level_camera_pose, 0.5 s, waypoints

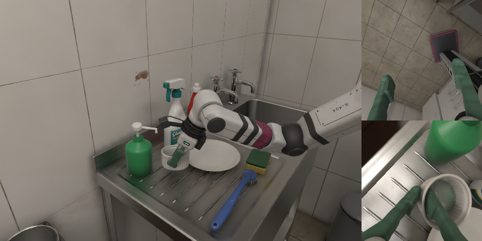R -17 427 605, -42 90 11, 21 -2 98, 5. L 329 128 -57, 0 100 0, -10 0 99, 100. Camera 499, 0 44 90, 100 -1 0
R496607401458590511521498598005 L582532236500600500490500599100

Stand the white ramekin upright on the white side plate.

R519607416458589519521489597000 L583532236500600500490500599100
